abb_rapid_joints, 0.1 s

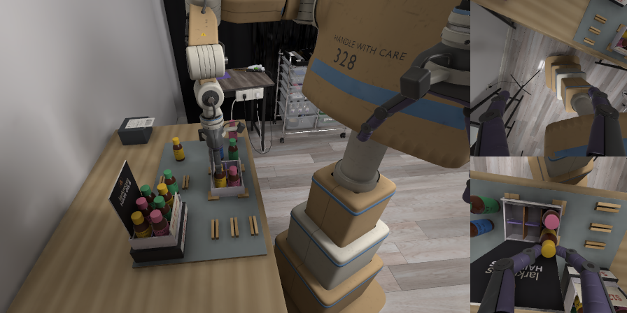R joints 96 22 -118 98 -64 2 94, 378 -203 127, -1 0 -100, 32 95 -1, 18, tips 0 -18 146, 0 17 146. L joints 137 31 -96 138 -70 40 -68, 242 192 376, 0 0 -100, 0 -100 0, 126, tips 0 75 146, 0 -74 147. Torso joints 645. Base. Camera 564 300 591, -34 -70 -63, -88 47 -4
T_ROB_R: MoveAbsJ [95.6,21.7,-118.1,98.1,-63.8,1.7,94.2], vmax, fine, tool0;
T_ROB_R: g_MoveTo 17.9;
T_ROB_R: Set_thumb [0.0,-17.9,145.6];
T_ROB_R: Set_index [0.0,16.6,145.9];
T_ROB_L: MoveAbsJ [136.9,31.0,-96.0,137.5,-70.4,40.0,-68.4], vmax, fine, tool0;
T_ROB_L: g_MoveTo 126.1;
T_ROB_L: Set_thumb [0.0,74.6,146.0];
T_ROB_L: Set_index [0.0,-74.0,146.6];
Set_torso [644.9];
Set_base [0.0,0.0,0.0];

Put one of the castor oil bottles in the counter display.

T_ROB_R: MoveAbsJ [94.0,21.4,-118.5,97.0,-62.9,0.5,93.5], vmax, fine, tool0;
T_ROB_R: g_MoveTo 3.2;
T_ROB_R: Set_thumb [0.0,-6.1,141.1];
T_ROB_R: Set_index [0.0,-1.3,138.2];
